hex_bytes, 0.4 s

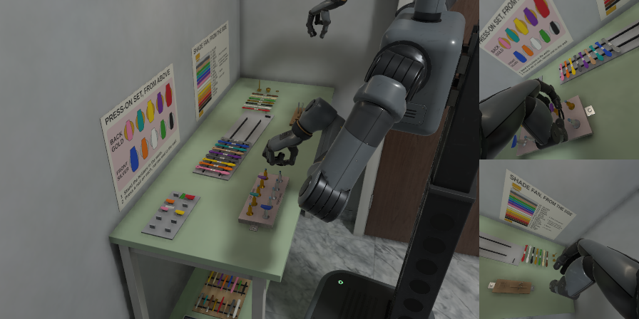R 294 438 1566, 1 100 0, -75 0 66, 22, tips 17 28 124, 25 66 125, 6 66 124, -13 40 66. L 121 709 1072, 0 100 0, 100 0 -8, 8, tips 17 -28 108, 25 -62 109, 6 -44 71, -13 -40 64. Base. Camera 790, 0 54 84, 100 0 0

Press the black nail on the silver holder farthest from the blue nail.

800800800800800800C5B80080080080080080080080080080080080080582C87E800800800EE5800800800800800800800800800800800800800800800
